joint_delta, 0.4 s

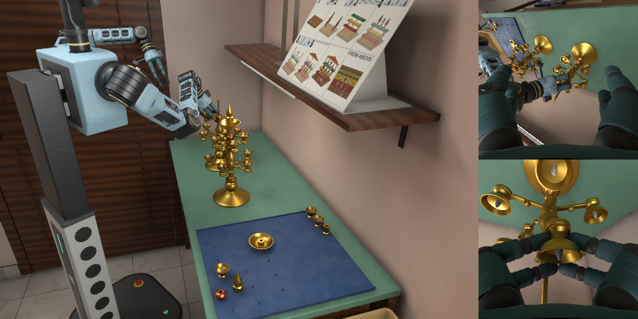R joints 45 -3 -48 78 8 -92 -39, 582 13 251, 50 -4 -87, 7 100 0, 15, tips 19 -14 109, 19 17 109, -19 8 105, -19 -8 105. L joints 116 67 -111 103 132 -72 -95, 460 201 420, -1 -59 -81, 56 66 -50, 112, tips 19 66 131, 19 -66 131, -19 -66 131, -19 66 131. Torso joints 850. Base. Camera -369 -1130 782, 63 63 -45, 71 -71 -1

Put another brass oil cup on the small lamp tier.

R512471499459473492550485t500504497i500493496m500500500r500500500 L500499500500500500500500 B500500500
